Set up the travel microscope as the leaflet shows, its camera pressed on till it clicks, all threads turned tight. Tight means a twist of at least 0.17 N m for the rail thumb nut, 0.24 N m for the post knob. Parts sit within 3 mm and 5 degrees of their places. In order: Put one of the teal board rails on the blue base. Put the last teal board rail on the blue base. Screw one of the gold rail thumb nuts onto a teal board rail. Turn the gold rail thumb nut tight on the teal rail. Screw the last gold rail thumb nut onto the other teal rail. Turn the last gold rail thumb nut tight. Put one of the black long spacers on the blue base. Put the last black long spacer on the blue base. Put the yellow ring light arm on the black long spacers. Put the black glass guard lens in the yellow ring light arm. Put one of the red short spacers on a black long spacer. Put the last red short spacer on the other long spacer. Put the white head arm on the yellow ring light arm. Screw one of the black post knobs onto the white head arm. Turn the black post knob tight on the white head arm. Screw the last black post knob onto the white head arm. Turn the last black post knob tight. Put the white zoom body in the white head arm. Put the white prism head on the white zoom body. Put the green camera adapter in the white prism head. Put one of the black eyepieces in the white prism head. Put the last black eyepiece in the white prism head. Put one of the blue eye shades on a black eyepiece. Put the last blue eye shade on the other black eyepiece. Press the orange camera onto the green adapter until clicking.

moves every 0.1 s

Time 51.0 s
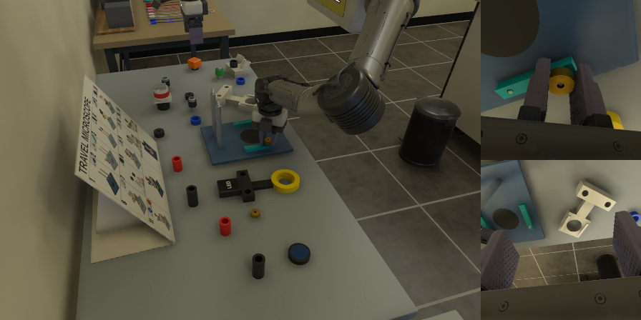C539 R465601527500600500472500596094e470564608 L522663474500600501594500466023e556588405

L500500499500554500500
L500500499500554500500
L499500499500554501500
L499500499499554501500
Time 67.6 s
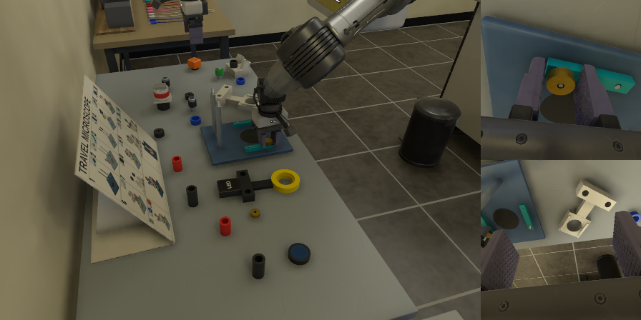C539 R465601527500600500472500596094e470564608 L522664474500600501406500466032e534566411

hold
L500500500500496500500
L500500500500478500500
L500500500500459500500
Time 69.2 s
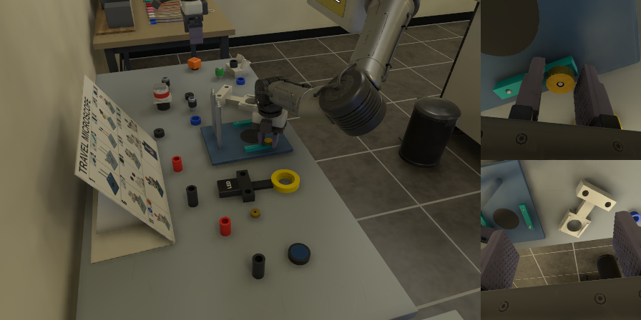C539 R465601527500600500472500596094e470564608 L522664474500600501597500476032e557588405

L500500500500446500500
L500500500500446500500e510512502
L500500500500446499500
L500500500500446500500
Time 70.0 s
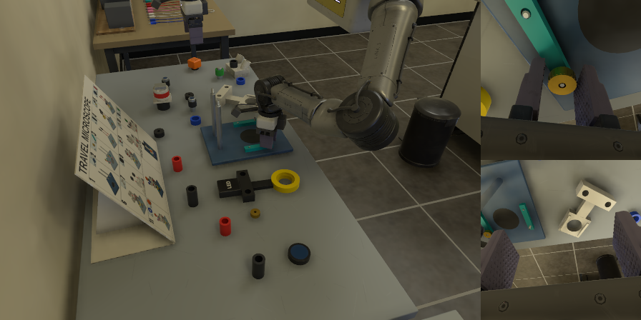C539 R465601527500600500472500596094e470564608 L522664474500600500524500597032e567600407

L500500501500446500500
L500500500500449500500
L500500500501467500500
hold
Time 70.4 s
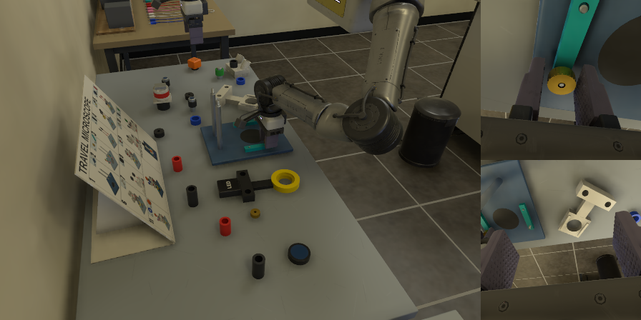C539 R465601527500600500472500596094e470564608 L522664474500600500467500595032e571605409

hold
hold
L500500500500500500488
hold
L500500500
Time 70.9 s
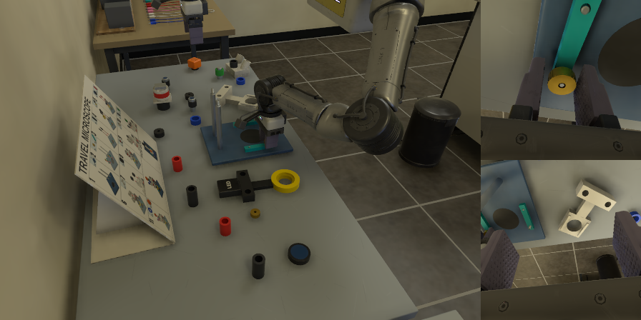C539 R465601527500600500472500596094e470564608 L522664473500600501466499594032e571605409

hold
hold
hold
L501500500499504500500
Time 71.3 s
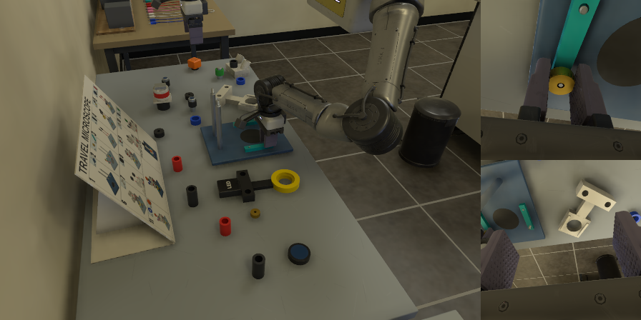C539 R465601527500600500472500596094e470564608 L522664474500600501466499594023e571605409

L500500500499523500500
L500500500500544500500e488487494
L501500499500554500500
L501500499500556500500
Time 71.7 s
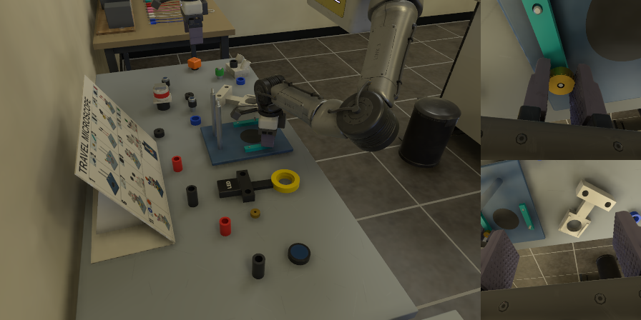C539 R465601527500600500472500596094e470564608 L522664474500600500527500596023e567601408

L501500499500557500500
L501500499500557500500e486484496
L500500499500557500500
L500500499499556500500
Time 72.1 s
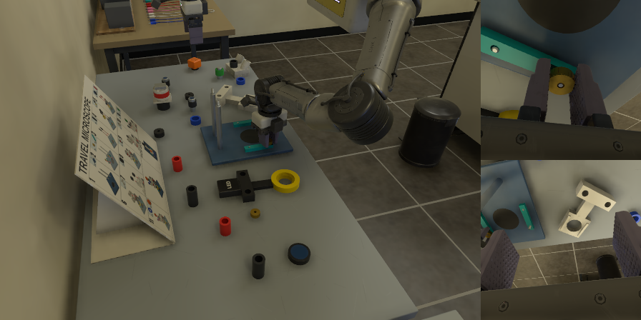C539 R465601527500600500472500596094e470564608 L522664474500600501589500545023e562595406

L500500499499556501500
L500500499500557501500
L500500499500557500500e486484499
L500500499500557500500
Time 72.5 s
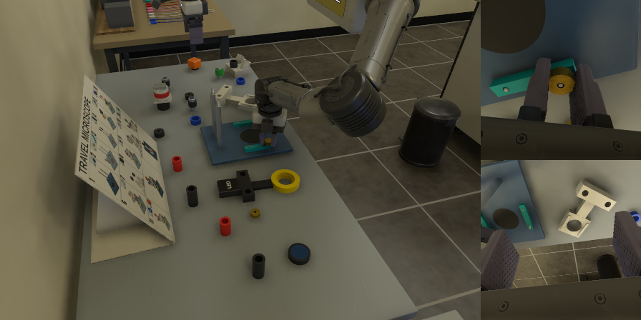C539 R465601527500600500472500596094e470564608 L522664474500600501594500466023e557589405

L500500499499557501500
L500500499499557501500
L500500499500557500500e483482501
L500500499500557500500
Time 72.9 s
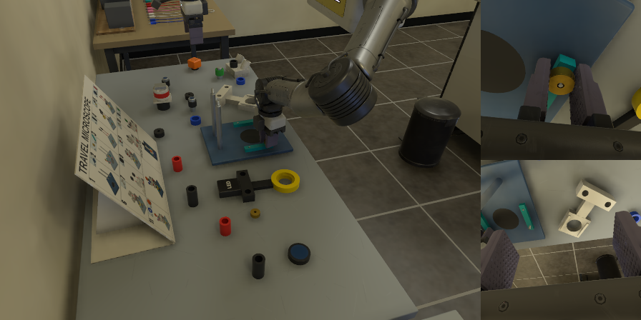C539 R465601527500600500472500596094e470564608 L522664474500600501539501408023e551583405

L499500499500556500500
L500500500500553501500
L501500499500535500500
L501500499500514500500
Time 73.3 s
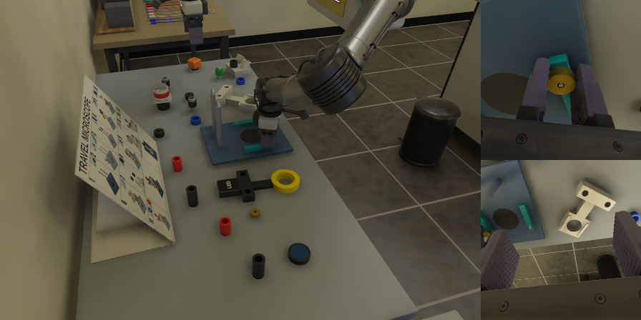C539 R465601527500600500472500596094e470564608 L522664474500600500480500402024e545577407

hold
hold
L500500499500500500517
hold
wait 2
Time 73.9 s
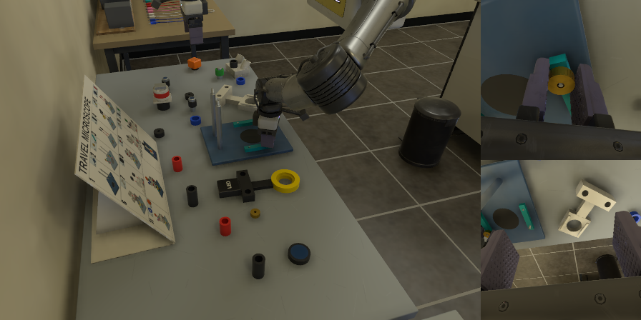C539 R465601527500600500472500596094e470564608 L522664474500600500479500402024e545577407

hold
hold
hold
hold
L500493499500498500500
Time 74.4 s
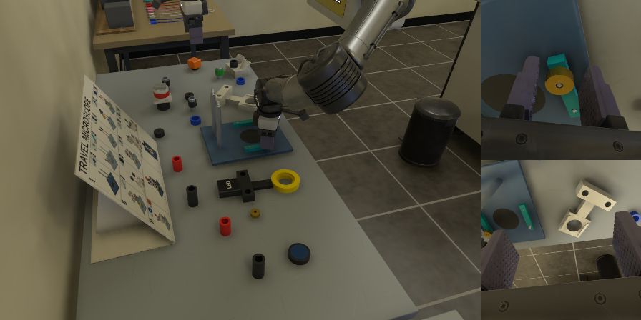C539 R465601527500600500472500596094e470564608 L522664473500600500479500402041e545577406

L499482497500496500500
L498475490500488500500
L497475479500475500500
L496480471500466500500
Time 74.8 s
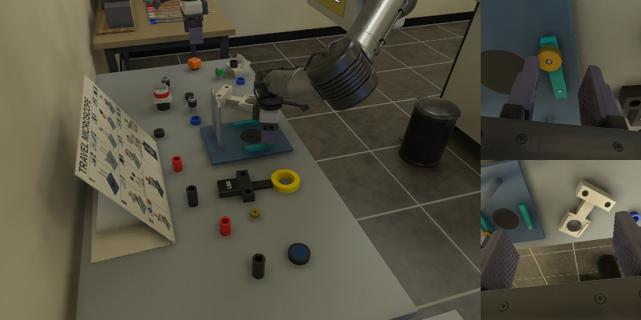C539 R465601527500600500472500596094e470564608 L521655469500600500498500400041e550572402

L495487467500463500500
L494493466500462500500
L494498466500462499500e525494488
L495503465500462499500e523495490
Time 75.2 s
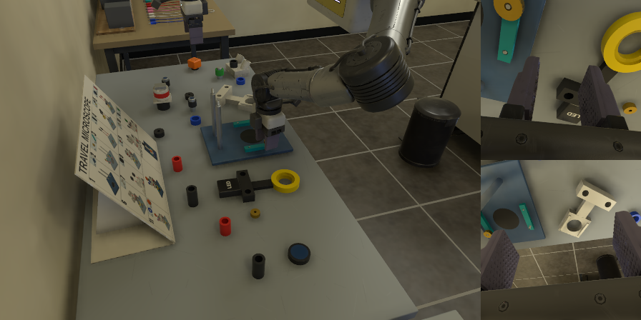C539 R465601527500600500472500596094e470564608 L519652455500600501551500414041e562569396

L494506464500462500500e521497492
L495507464500462500500
L494508464500462500500
L494509464500462500500
